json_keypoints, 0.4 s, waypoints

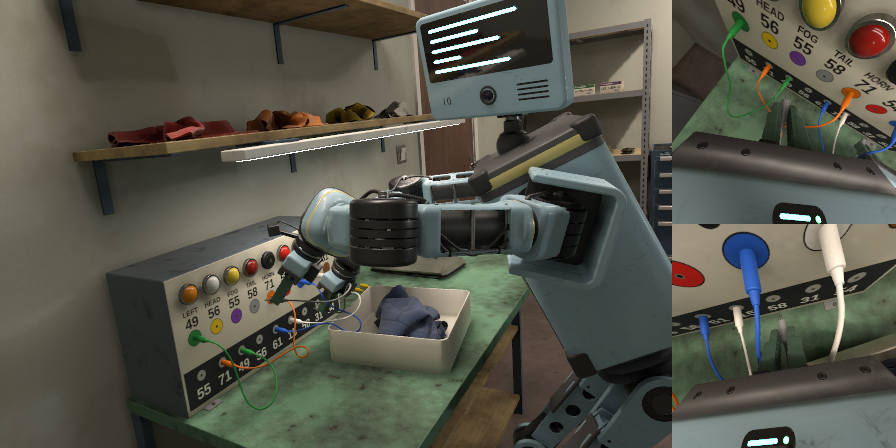R 586 17 96, 55 -15 -82, -27 -96 -1, 10. L 599 241 209, 61 5 -79, 8 -100 0, 10. Base. Camera 139 1126 560, 33 -92 -20, -94 -31 -10
{"right": {"points": [519.6, 35.1, 194.2, 589.8, 31.8, 95.8, 581.6, 2.7, 95.5]}, "left": {"points": [525.8, 235.5, 303.3, 600.5, 226.3, 208.6, 598.1, 256.4, 208.6]}, "base": [0.0, 0.0, 0.000]}

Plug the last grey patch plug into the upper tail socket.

{"right": {"points": [529.5, 40.6, 183.9, 598.4, 32.9, 85.4, 593.0, 13.7, 85.1]}, "left": {"points": [530.7, 235.3, 302.2, 605.1, 231.1, 207.6, 603.4, 251.2, 207.6]}}
